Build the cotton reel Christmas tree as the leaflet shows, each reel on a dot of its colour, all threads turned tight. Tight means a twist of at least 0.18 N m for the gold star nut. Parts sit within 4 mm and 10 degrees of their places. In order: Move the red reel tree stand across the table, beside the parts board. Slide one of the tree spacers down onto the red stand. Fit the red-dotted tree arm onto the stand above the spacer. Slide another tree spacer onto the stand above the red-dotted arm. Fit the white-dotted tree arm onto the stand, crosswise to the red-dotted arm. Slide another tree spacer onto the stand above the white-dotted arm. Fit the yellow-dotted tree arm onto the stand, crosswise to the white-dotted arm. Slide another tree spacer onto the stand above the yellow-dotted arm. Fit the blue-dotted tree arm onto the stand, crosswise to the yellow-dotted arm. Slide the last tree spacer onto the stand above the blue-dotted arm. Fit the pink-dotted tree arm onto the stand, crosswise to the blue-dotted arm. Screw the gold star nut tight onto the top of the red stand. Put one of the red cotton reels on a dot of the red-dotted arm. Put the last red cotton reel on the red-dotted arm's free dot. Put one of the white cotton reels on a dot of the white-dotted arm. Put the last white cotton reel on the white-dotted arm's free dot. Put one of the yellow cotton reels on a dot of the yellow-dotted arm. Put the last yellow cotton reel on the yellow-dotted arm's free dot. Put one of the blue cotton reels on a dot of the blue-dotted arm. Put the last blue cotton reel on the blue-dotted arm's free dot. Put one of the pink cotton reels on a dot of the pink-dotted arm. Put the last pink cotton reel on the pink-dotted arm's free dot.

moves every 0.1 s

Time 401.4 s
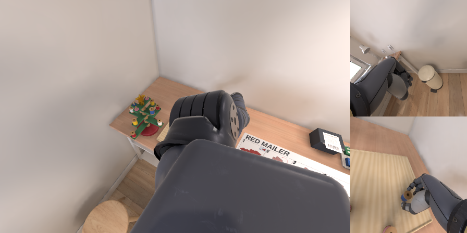C551 R561685413481598491458500591022t515521624i516573626m506544574r490540566l479539559e555604333 L397666159475597496596526512000t521456580i518452625m506457574r490460566l478461560e446569107 E429552

Rt500505500i500494500
Ri500494500
Rt500504500i500494500
Rt500504500i500494500
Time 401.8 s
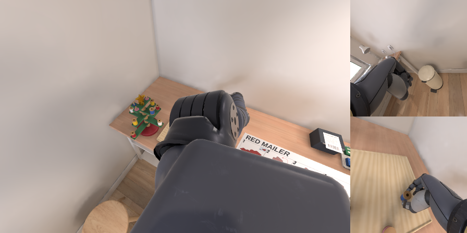C551 R561685413481598491458500591014t515526624i516566626m506543574r490540566l479539559e555603333 L397665159475597496596526511000t521456580i518452625m506457574r490460566l478461560e446569107 E429552

Rt500504500i500494500
Rt500501500i500496499
Rt500506498i500492497m500500499r500501499l500500499
Rt501511497i502489496m500500497r500500497l501500497
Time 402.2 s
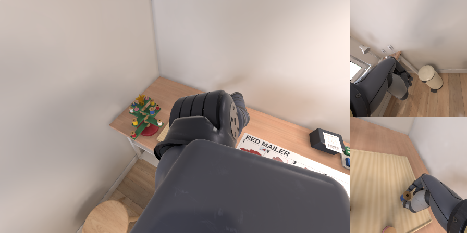C551 R561685413481598491458500591012t515526625i515563626m506544574r490540565l479539559e555603333 L397666159475597496596526511000t521456580i518452625m506457574r490460566l478461560e446569107 E429552

Rt501513496i502489496
R500493500t501514497i502489497m500500497r500500497
R497485500m500500497r500500497l501500497
R487479500500496500500i501488497m500500497
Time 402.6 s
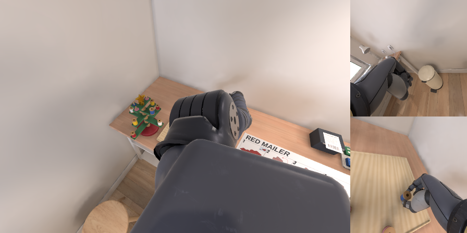C551 R561683413481598491458500591010t515528624i516563625m506544571r490540562l479539556e558604330 L397665159475597496596526511000t521456580i518452625m506457574r490460566l478461560e446569107 E429552

R475474500500491500500t501512497m500500497r500500497
R463469501500487500500i502487496m500500497r500500497l500500498
R454466501500485500500
R449464501500484501500m500500497r500501498l500501498
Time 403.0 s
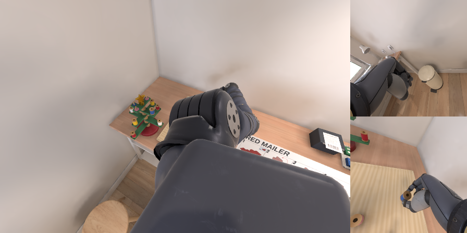C551 R546669414484598488443500582010t515528624i516563626m506544567r491540558l479539553e562603325 L397665159475597496596526512000t521456580i518452625m506457574r490460566l478461560e446569107 E429552

R449464500500483501500
R449465500500483501500m500500497l500501499
R448466500499483500500m500501498r499501499l500501499
R447467500500483500500
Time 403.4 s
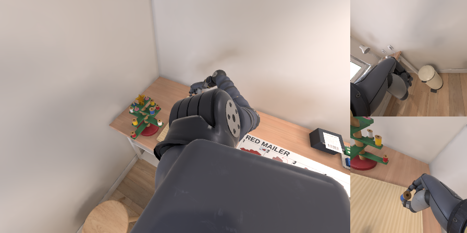C551 R526656413487598485426500567010t515528624i516563626m506544564r491541557l479540552e561600330 L397666159475597496596526512000t521456580i518452625m506457574r490460566l478461560e446569107 E429552

R446468500500483501500e491488523
R446468500499484501500r500502499l500501499
R447468501499485501500
R447469501500485500500
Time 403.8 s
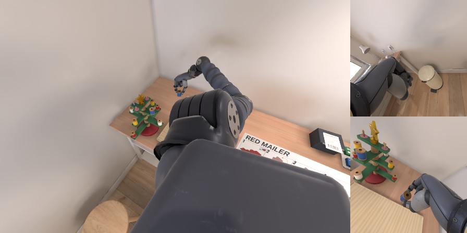C551 R499640412491598481410500543011t515528624i516563626m506545563r490542556l478541551e556595341 L397666159475597496596526512000t521456580i518452625m506457574r490460566l478461560e446570107 E429552

R446469501500485500500
R445471499500484501500
R444474496500484501500
R443479491500483501500e471479527
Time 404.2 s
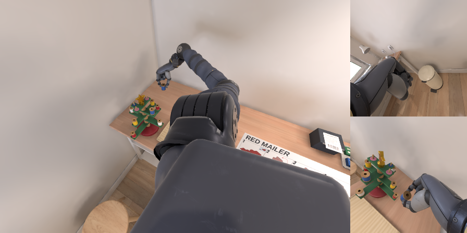C551 R475627411496598480402500520011t515528624i516563626m506545563r490543556l478542550e544587354 L397666159475597496596526511000t521456580i518452625m506457574r490460566l478461560e446570107 E429552

R442486485500482501500
R444495478500483500500
R446503473500483501500
R449511469500484501500
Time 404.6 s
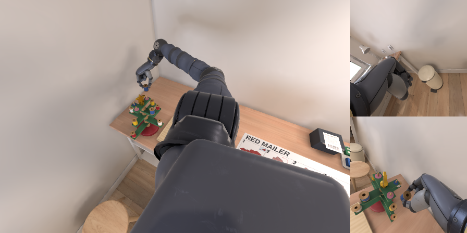C551 R451624402502598479400501493011t515528624i516563626m506545563r490543556l478542550e530581363 L397666159475597496596526512000t521456580i518452625m506457574r490460566l478461560e446569107 E429552

R455517468500486501500
R467518474500489501500
R479515482500493501500
R490508491500497501500
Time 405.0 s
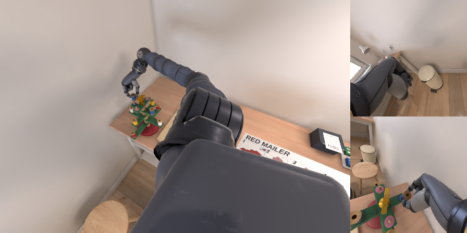C551 R436631391506598480403501476011t515528624i516563626m506545563r490543556l478542550e519587362 L397666159475597496596525512000t521456580i518452625m506457574r490460566l478461560e446569107 E429552

hold
R501500500
hold
hold
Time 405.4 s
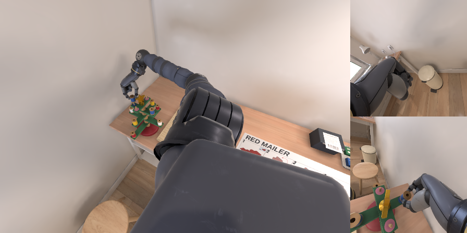C551 R435632390505598480403500476011t515528624i516563626m506545563r490543556l478542550e518588362 L397666159475597496596526511000t521456580i518452625m506457574r490460566l478461560e446569107 E429552

hold
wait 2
R500501500
R499504500
R499506499
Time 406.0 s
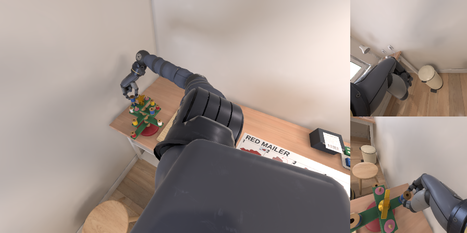C551 R435632390505598480403500476011t515528624i516563626m506545563r490543556l478542550e517588361 L397666159475597496596526512000t521456580i518452625m506457574r490460566l478461560e446569107 E429552

R500506500
R500505500
R500505499
R500505499
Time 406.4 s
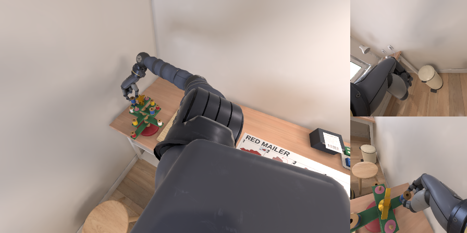C551 R435635390505598480403500476011t515528624i516563626m506545563r490543556l478542550e517589361 L397666159475597496596526511000t521456580i518452625m506457574r490460566l478461560e446569107 E429552

R500506500
R500506500
R500505500
R500505500
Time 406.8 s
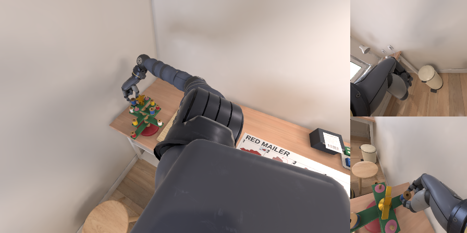C551 R435638390505598480403500476011t515528624i516563626m506545563r490543556l478542550e517590360 L397666159475597496596526511000t521456580i518452625m506457574r490460566l478461560e446569107 E429552

R500505500
R500504500
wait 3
Rt501507498i501493498
R500499500t500501500i500499500
Rt500499500i500501500
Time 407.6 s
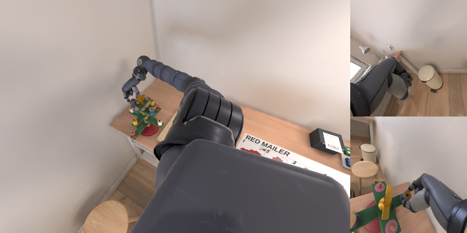C551 R435639390505598480403500476011t515527624i516563626m506545563r490543556l478542550e516591360 L397666159475597496596526512000t521456580i518452625m506457574r490460566l478461560e446569107 E429552

Rt500498500i500502500
Rt500497500i500503500
Rt500494500i500508500m500500502r500499501l500499501
Rm500499505r500497503l500499503
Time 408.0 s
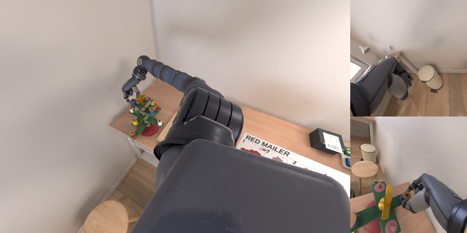C551 R435639390505598480403500476017t515524624i516567626m506545563r490543556l478541551e516591360 L397666159475597496596526512000t521456580i518452625m506457574r490460566l478461560e446569107 E429552

Rt500497500m500500506r500498506l500498506
Rm500500506r500499504
Rm500500506r500500503l500499502
R500497500i499500499m500499505r500500502l501500502
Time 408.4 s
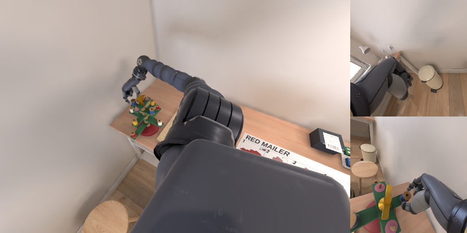C551 R435639390505598480403500476023t515521624i516573626m506544571r490540561l478539556e516591360 L397666159475597496596526512000t521456580i518452625m506457574r490460566l478461560e446569107 E429552

R500491500t500501500
R501484500r500500502
R504480502r500500502l500500502
R513478507500501500500r500500502
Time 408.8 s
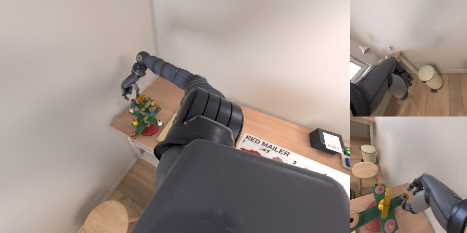C551 R435633391505598480403500476021t515521624i515572625m506543574r490540564l479539558e518588361 L397666159475597496596526511000t521456580i518452625m506457574r490460566l478461560e446569107 E429552

R527478515501503500500r500500502
R541482519502505500500l500500501
R550488520502506500500
R555496517502506500500
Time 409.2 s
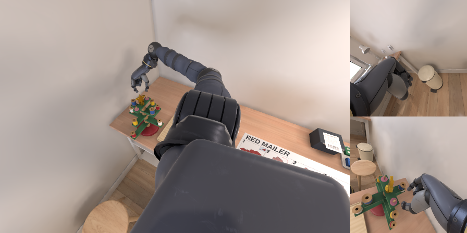C551 R449625397504598482402500481021t515522624i515572625m506543574r490540566l478539559e532581362 L397666159475597496596525511000t521456580i518452625m506457574r490460566l478461560e446569107 E429552

R558504512502506500500
R559511508502506500500
R560516504502507500500
R560519499502507500500
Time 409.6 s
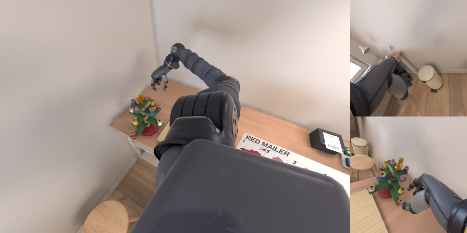C551 R477628403500599486400499492021t515522624i515572625m506543574r490540566l478539560e548587352 L397666159475597496596525511000t521456580i518452625m506457574r490460566l478461560e446569107 E429552

R560521496503506499500
R559521494503506499500
R559520492502507499500
R559519491502507499500e526506467
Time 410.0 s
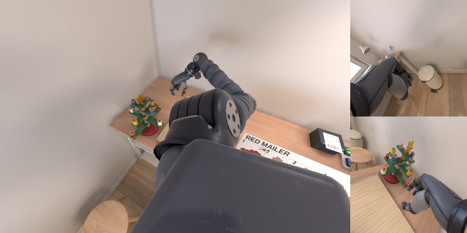C551 R503637401499600490400500503021t515522624i515572625m506543574r490540566l478539560e560594338 L397666159475597496596526511000t521456580i518452625m506457574r490460566l478461560e446569107 E429552

R558518490503507499500
R557519489503507499500
R556522488502506499500
R555525488502506499500
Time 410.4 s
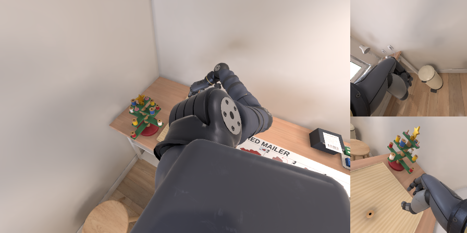C551 R526644398499600494401500512021t515522624i515572625m506543574r490540566l478539560e569596324 L397666159475597496596526512000t521456580i518452625m506457574r490460566l478461560e446569107 E429552

R553529488502505499500
R551532488502505499500
R549534488502505499500
R547536488502504499500
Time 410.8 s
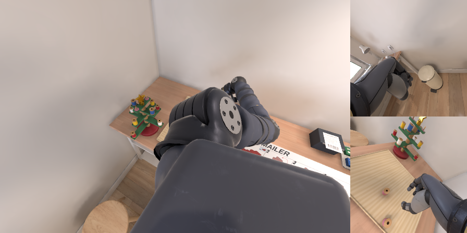C551 R552660392499600498402500521021t515522624i515572625m506543574r490540566l478539560e572599315 L397666159475597496596526511000t521456580i518452625m506457574r490460566l478461560e446569107 E429552

R545537489501504499500
R540535490501504499500
R528528493
R516520495501501499500
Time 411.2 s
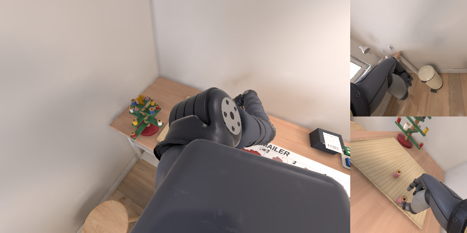C551 R569675388500600499404500526021t515522624i515572625m506543574r490540566l478539560e569600316 L397666159475597496596526511000t521456580i518452625m506457574r490460566l478461560e446569107 E429552

R506509498
R501502500
hold
hold
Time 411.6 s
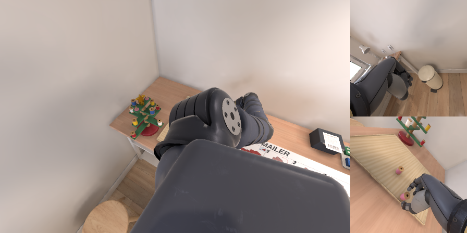C551 R571677387500600500404500527021t515522624i515572625m506543574r490540566l478539560e569601317 L397666159475597496596526512000t521456580i518452625m506457574r490460566l478461560e446569107 E429552

hold
hold
hold
R498504504
R496509508500500501500
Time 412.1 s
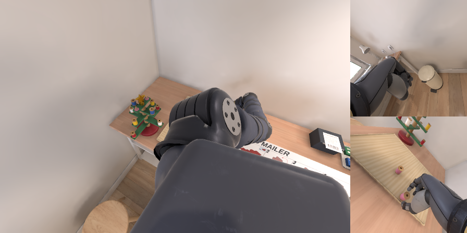C551 R571678388500600500404500527021t515522624i515572625m506543574r490540566l478539560e568601318 L397666159475597496596526512000t521456580i518452625m506457574r490460566l478461560e446570107 E429552

R495514510
R495516509
R497514505
R499510501
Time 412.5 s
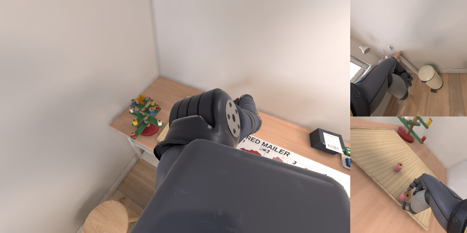C551 R569685391499600500404500527021t515522624i515572625m506543574r490540566l478539560e563601326 L397666158475597496596526511000t521456580i518452625m506457574r490460566l478461560e446569107 E429552

R500505499
hold
hold
hold
Rt500504500i500497500
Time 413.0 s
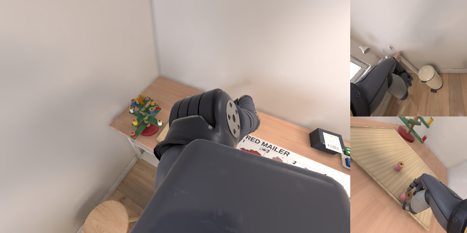C551 R569685391500600500404500527021t515522624i515572625m506543574r490540566l478539560e562601327 L397666159475597496596526511000t521456580i518452625m506457574r490460566l478461560e446569107 E429552

Rt500505500i500496500
R500500500t500505500
Rt500505500i500496500
Rt500504500i500496500
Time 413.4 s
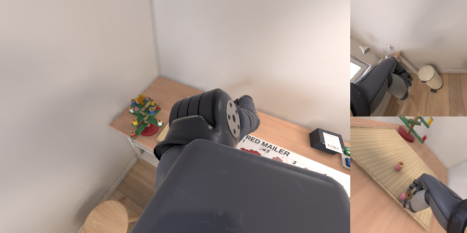C551 R569686391500600500404500527013t515528624i515568625m506543574r490540566l478539560e562601328 L397666159475597496596526512000t521456580i518452625m506457574r490460566l478461560e446569107 E429552

Rt500504500i500496500
Rt500504500i500496500
Rt500503499i500497499
Rt500507498i501493498m500500498r500500498l501500498
Rt501511496i502489497m500500497r500500497
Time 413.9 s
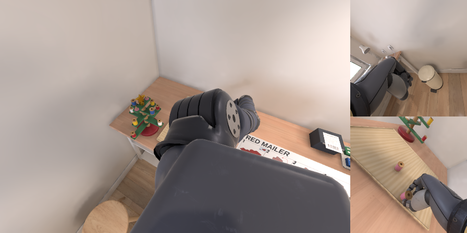C551 R569685391500600500404500527010t515529624i515566625m506543574r490540565l478539559e562601327 L397666159475597496596526512000t521456580i518452625m506457574r490460566l478461560e446569107 E429552

Rm500500497l501500497
Rt501511497i502489497m500500497r500500497
R500499500i501489497m500500497r500500497l501500498
R500493500m500500497l500500498
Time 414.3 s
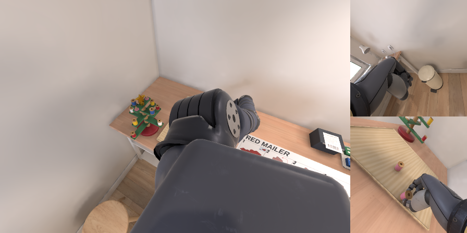C551 R569686391500600500404500527009t515531624i516566625m507544570r490540562l479539556e562601327 L397666159475597496596526511000t521456580i518452625m506457574r490460566l478461560e446569107 E429552

R498486500m500500497r500500497l500500498
R489481500500501500500
R477477499500502500500m500500497r500501497l500501498
R465472499500502500500
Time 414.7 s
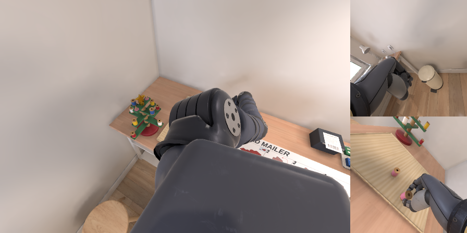C551 R564677391500600500404500528009t515530624i515566625m507544566r491540559l479540554e567603318 L397666159475597496596526512000t521456580i518452625m506457574r490460566l478461560e446569107 E429552

R455469499500502500500m500500497l500501498e510501475
R450469500500503501500m500501498r499501498l500501498e508500481
R450469500500503501500
R449469500500504501500
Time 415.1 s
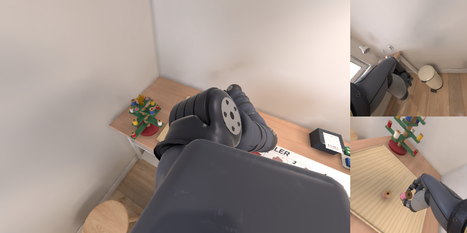C551 R543664391500600500405500532010t515530624i515566625m507544563r490541556l478541551e570603310 L397666159475597496596526512000t521456580i518452625m506457574r490460566l478461560e446569107 E429552

R449470500500504501500m500501499r500502499l500501499
R448471501500503501500
R447472502500503500500
R447473502
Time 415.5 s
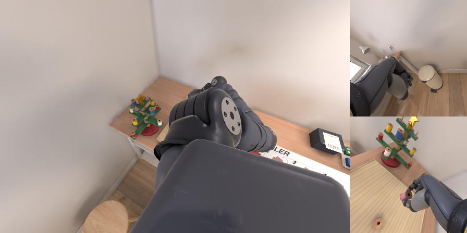C551 R520651391500600500407500537010t515530624i515566625m507545563r490543555l478542550e570603311 L397665159475597496596526512000t521456580i518452625m506457574r490460566l478461560e446569107 E429552

R448474502500502501500
R448474502500502501500
R448474502500502500500
R447474502
